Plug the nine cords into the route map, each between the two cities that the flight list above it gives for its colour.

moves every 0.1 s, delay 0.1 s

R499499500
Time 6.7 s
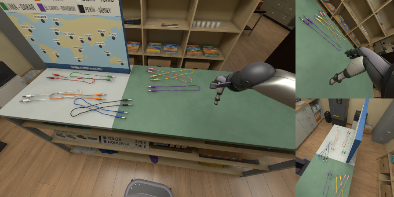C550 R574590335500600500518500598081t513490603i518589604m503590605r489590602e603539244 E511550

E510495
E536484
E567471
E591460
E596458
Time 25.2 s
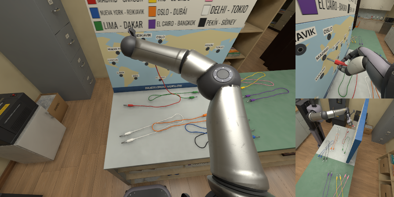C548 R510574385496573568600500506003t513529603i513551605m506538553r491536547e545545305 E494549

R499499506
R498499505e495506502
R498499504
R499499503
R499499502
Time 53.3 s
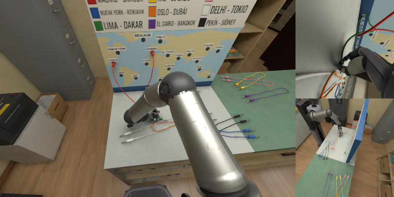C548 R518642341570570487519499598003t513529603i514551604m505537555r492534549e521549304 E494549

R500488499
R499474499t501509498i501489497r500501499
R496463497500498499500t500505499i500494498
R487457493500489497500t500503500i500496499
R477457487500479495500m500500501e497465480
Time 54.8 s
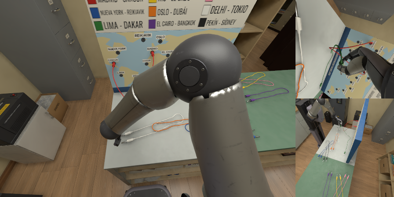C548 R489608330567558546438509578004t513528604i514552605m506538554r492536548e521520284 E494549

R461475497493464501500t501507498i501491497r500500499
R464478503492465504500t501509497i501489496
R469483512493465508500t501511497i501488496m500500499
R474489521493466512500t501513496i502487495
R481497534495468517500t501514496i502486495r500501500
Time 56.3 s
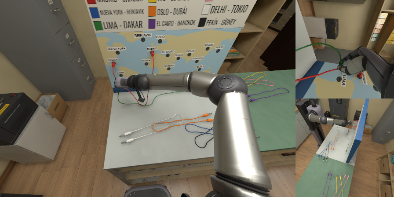C548 R465606372470567568405476483003t513529604i513550605m506538553r492537547e555554307 E494549

Rt501509497i502490496r500500499e491502502
Rt500505499i501494498
Rr500499500
Rm500500501
Rr500499501
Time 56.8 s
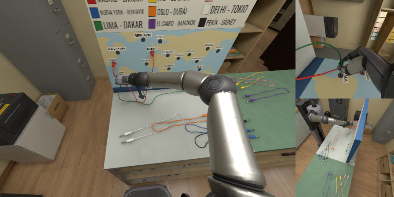C548 R464607378469566568405474482004t513527604i513551605m506538553r492536547e551555308 E494549

R499500500
R499500501498500499500
R498500503497500499500
R498499504496501499500
R498499504
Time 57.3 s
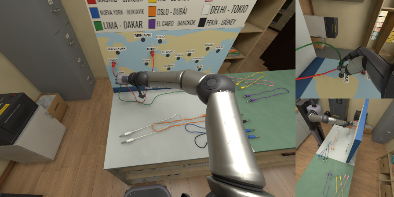C548 R464608379470568567405475483004t512527604i513551605m506538553r492535547e549554308 E494549

R499499505498501500500
R499500506
R499499506
R499499505
R499499504
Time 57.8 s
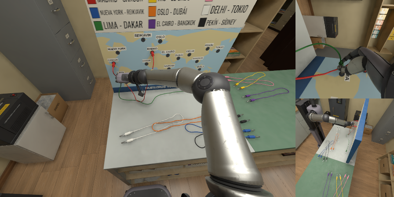C548 R464608381470569566405474484004t512527604i513551605m506538553r492535547e545553308 E494549

R499499503
R499499502
hold
hold
hold
R499498501t501508498i501493498m500500501r500500501
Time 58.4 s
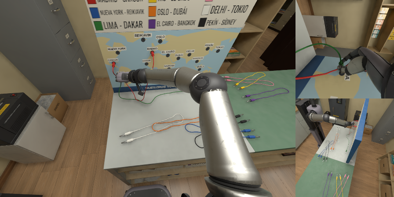C548 R464608382470569566405474484004t512527604i513551605m506538553r492535547e544553308 E494549

R499497503t502513496i502488496
Rt502514495i502487495m500500499r500501500
R499498502t502515495i502486495r500501499
R499499504t502514495
R499499508
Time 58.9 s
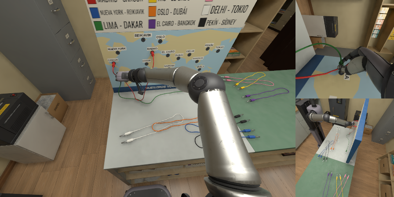C548 R464607384470569566405474484003t513528604i513550605m506538553r492536548e542553308 E494549

R500500511
R500500514t501517494i503483494
R501501516t501520492i504480491
R500501515t501523490i504478490
R501501517t502526488i505475487
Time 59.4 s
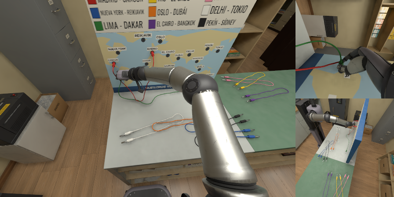C548 R463607387470570565405474484002t515529604i513550605m506538553r492536547e539554309 E494549

R501501519t502528486i506473486
R501502518t501529485i505471484
hold
hold
hold
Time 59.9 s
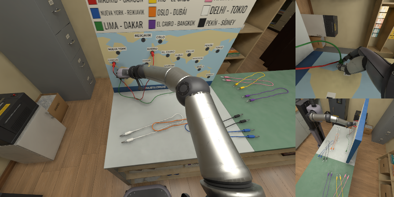C548 R463607391470570565405474483002t517530604i514550605m506538553r492536547e535557310 E494549

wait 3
R501502504
R500501500
R500500497
R499500496t500528486
Rt500521491i504478490m500500502r500499501
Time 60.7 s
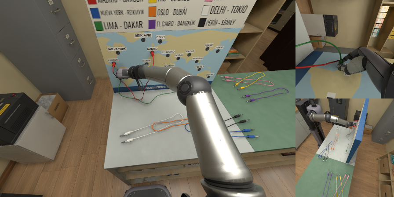C548 R463607390470569566405474484002t516530604i514550605m506538553r492536547e536556309 E494549

Rt498505498i501494498m500499506r500499504
Rt498494500i500505500r500497506
R500499498t498492500i500507500m500500507r500498506
Rt498492500i500507500r500499505
Rm500499503
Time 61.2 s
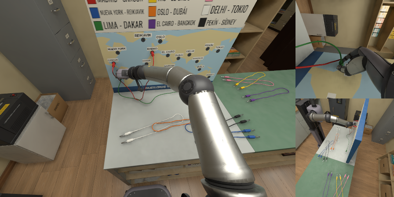C548 R463607389470569566405474484007t514525604i513554605m506536559r492534553e536555308 E494549

Rt499499500i499501500m499500502
hold
hold
hold
hold
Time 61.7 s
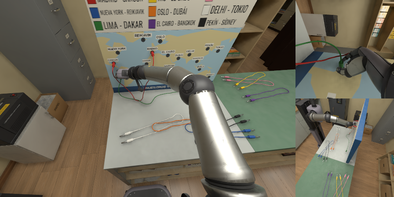C548 R463607389471569566405474484013t512521604i513558605m505537563r492534556e537555308 E494549

hold
hold
hold
hold
R501496495t500498500i500501500e507498500
R503492490
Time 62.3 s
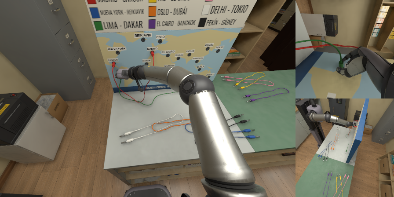C548 R463607389471569566405474484013t512521604i512558605m505537563r492534556e537555308 E494549

R506485482
R509480472
R513479459499503500500
R516481448498507500500
R519487440496512501500
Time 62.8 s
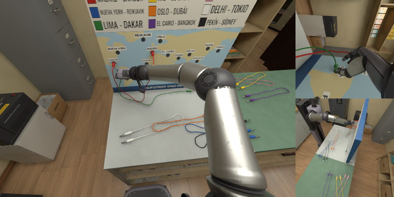C548 R466601380472570566404474486016t512520604i513559605m505537563r492534556e546548306 E494549

R522493436495516500500e566510487
R527499437494519500500e562518486
R532502441494521500500e553519485
R539507449493524500500
R546511458493526499500
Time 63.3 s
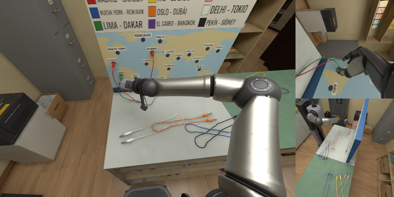C548 R477600357487574566404473511016t512520604i513559605m505537563r492534556e570551301 E494549

R550513470493526498500
R551514482494524497500
R546512492495520496500
R538510498496516496500
R524507500497511497500
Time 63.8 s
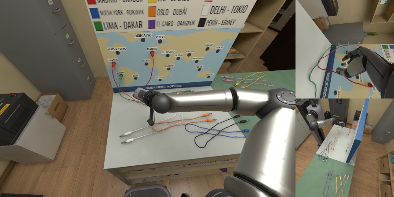C548 R495605347507579561411477540016t512520604i513559605m505537563r492534556e583555294 E494549

hold
R504501500
hold
hold
hold
R509503499499504497500
